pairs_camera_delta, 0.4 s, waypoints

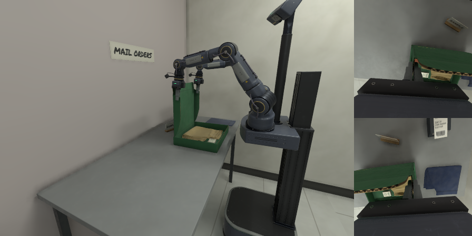R 187 -237 1482, -5 95 31, 48 -24 84, 3. L 3 -135 1128, -7 95 30, 40 -25 88, 3. Base. Camera 520, -2 -96 -27

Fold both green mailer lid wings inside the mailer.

R: position x=-2 y=+1 z=-5 rotation rx=-0.4 ry=+3.4 rz=+1.1 grip=+1 | L: position x=+3 y=-2 z=+3 rotation rx=+0.3 ry=-3.2 rz=-1.6 grip=+1 | base forward=+0 left=+0 turn_left=+0.0
